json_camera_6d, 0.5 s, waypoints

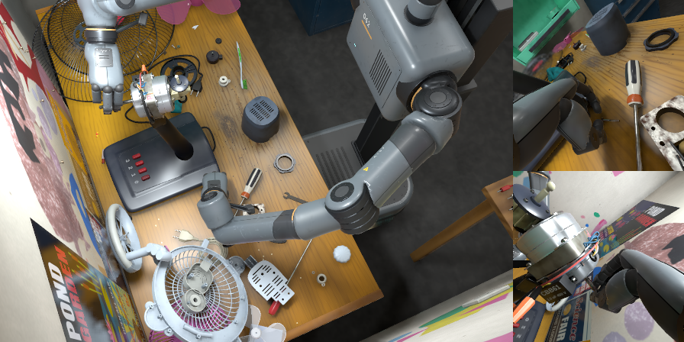R -316 -146 1112, -21 62 76, 24 78 -57, 1, tips 17 36 123, 24 53 124, 6 53 124, -14 43 56. L -103 67 1444, -4 38 92, 11 92 -37, 3, tips 18 -33 107, 25 -60 109, 6 -44 74, -13 -40 66. Base. Camera 1384, 4 -38 -93
{"right": {"position": [-0.316, -0.146, 1.112], "rotation": [0.948, -0.055, 0.314, 0.236, 0.784, -0.574], "gripper": 0.001, "thumb": [0.017, 0.036, 0.123], "index": [0.024, 0.053, 0.124], "middle": [0.006, 0.053, 0.124], "ring": [-0.014, 0.043, 0.056]}, "left": {"position": [-0.103, 0.067, 1.444], "rotation": [0.994, -0.083, 0.078, 0.106, 0.922, -0.373], "gripper": 0.003, "thumb": [0.018, -0.033, 0.107], "index": [0.025, -0.060, 0.109], "middle": [0.006, -0.044, 0.074], "ring": [-0.013, -0.040, 0.066]}, "base": [0.000, 0.000, 0.000]}

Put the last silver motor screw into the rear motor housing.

{"right": {"position": [-0.316, -0.146, 1.112], "rotation": [0.949, -0.054, 0.311, 0.232, 0.785, -0.575], "gripper": 0.000, "thumb": [0.021, 0.066, 0.109], "index": [0.023, 0.043, 0.119], "middle": [0.006, 0.037, 0.114], "ring": [-0.013, 0.043, 0.056]}, "left": {"position": [-0.103, 0.068, 1.452], "rotation": [0.993, -0.082, 0.080, 0.106, 0.922, -0.373], "gripper": 0.004, "thumb": [0.018, -0.032, 0.107], "index": [0.025, -0.061, 0.109], "middle": [0.006, -0.044, 0.075], "ring": [-0.013, -0.040, 0.066]}, "base": [0.000, 0.000, 0.000]}
